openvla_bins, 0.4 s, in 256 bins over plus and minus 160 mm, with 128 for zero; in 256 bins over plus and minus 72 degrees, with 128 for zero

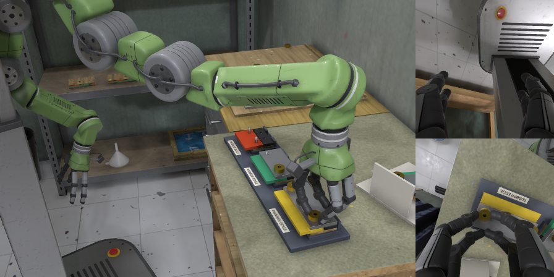R 213 131 828, 5 86 51, -59 -38 71, 17, tips 18 -16 147, 18 17 147, -18 5 143, -18 -7 143. L -478 178 1556, -31 91 27, 53 40 -74, 126, tips 18 74 147, 18 -74 147, -18 -74 147, -18 74 147. Base. Camera 1465, -5 -86 -50

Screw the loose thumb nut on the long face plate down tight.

130 134 118 132 202 172 5 128 128 128 128 128 128 128 128 128 128 128 128 128 128 128 128 128 128 255 128 128 128 128 128 128 128 128 128 128 128 128 128 128 128
